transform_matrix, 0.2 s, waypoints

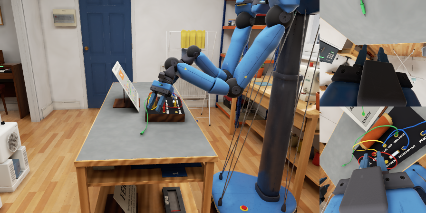R 549 -28 194, 57 -12 -81, -51 -83 -23, 24. L 636 298 151, 38 43 -81, -85 51 -13, 34. Base. Camera 622 1337 493, -1 -95 -31, -100 1 1
right matrix: 0.646 -0.509 0.569 0.549 -0.545 -0.829 -0.124 -0.028 0.535 -0.230 -0.813 0.194; gripper: 0.024
left matrix: -0.357 -0.851 0.384 0.636 -0.744 0.508 0.434 0.298 -0.565 -0.131 -0.815 0.151; gripper: 0.034
base: 0.000 0.000 0.000

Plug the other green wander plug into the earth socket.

right matrix: 0.608 -0.578 0.545 0.556 -0.638 -0.764 -0.098 -0.077 0.473 -0.288 -0.833 0.203
left matrix: -0.317 -0.882 0.348 0.667 -0.695 0.466 0.547 0.276 -0.645 -0.068 -0.761 0.120
